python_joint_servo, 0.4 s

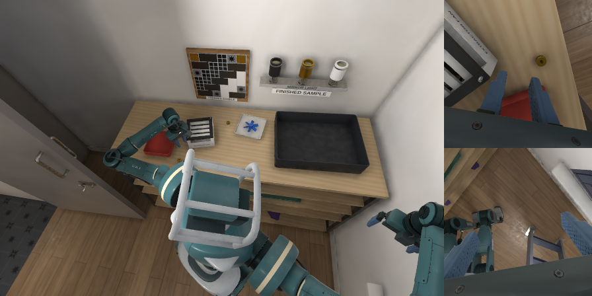R joints -2 117 18 98 119 -100 16, 361 -441 283, 0 0 -100, 0 -100 0, 110. L joints 98 114 -84 128 -84 102 100, 231 465 128, 0 0 -100, -100 8 0, 30. Torso joints 368. Base. Camera -67 -175 1055, 37 41 -84, 66 -75 -7
right.servo_j([-0.038, 2.038, 0.320, 1.710, 2.079, -1.753, 0.272])
right.gripper.move(0.110)
left.servo_j([1.703, 1.989, -1.466, 2.237, -1.471, 1.780, 1.749])
left.gripper.move(0.030)
torso.move(0.368)
base.move(0.000, 0.000, 0.000)

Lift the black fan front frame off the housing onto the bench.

right.servo_j([-0.038, 2.039, 0.321, 1.708, 2.081, -1.753, 0.272])
left.servo_j([1.655, 1.611, -1.414, 1.958, -1.479, 1.797, 1.497])
torso.move(0.367)
